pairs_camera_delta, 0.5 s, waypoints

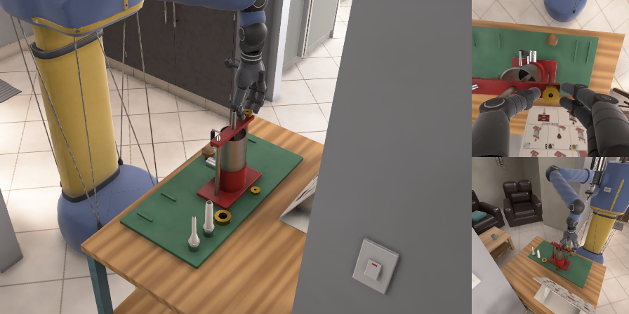R 34 -144 1598, -5 76 64, 55 -52 65, 36, tips 0 -30 176, 15 29 178, -15 29 178. Base. Camera 2030, 5 -78 -63

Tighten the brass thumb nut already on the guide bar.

position x=+2 y=+1 z=-2 rotation rx=+2.8 ry=-44.3 rz=-35.9 grip=+1 thumb thumb_x=+0 thumb_y=+0 thumb_z=+0 index index_x=+0 index_y=-1 index_z=+0 middle middle_x=+0 middle_y=+0 middle_z=+0 | base forward=+0 left=+0 turn_left=+0.0
